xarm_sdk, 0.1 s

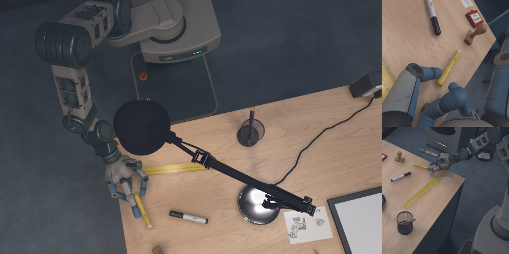R 626 -231 38, 74 18 -64, 24 -97 0, 25, tips 0 -22 158, 128 0 134, 0 22 158, 23 0 98. Camera 694 -45 1011, -26 5 -97, 23 97 -1
arm.set_servo_cartesian([626.2, -230.6, 38.3, 179.9, -49.9, 14.1])
arm.set_gripper_position(134)
arm.move_thumb(0.0, -22.2, 157.5)
arm.move_index(128.1, 0.0, 134.1)
arm.move_middle(0.0, 22.2, 157.5)
arm.move_ring(23.5, 0.0, 98.1)

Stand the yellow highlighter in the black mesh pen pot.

arm.set_servo_cartesian([630.2, -231.6, 34.4, 179.9, -49.9, 14.3])
arm.set_gripper_position(136)
arm.move_thumb(0.0, -22.0, 157.4)
arm.move_index(128.5, 0.0, 134.6)
arm.move_middle(0.0, 22.3, 157.5)
arm.move_ring(23.5, 0.0, 97.9)
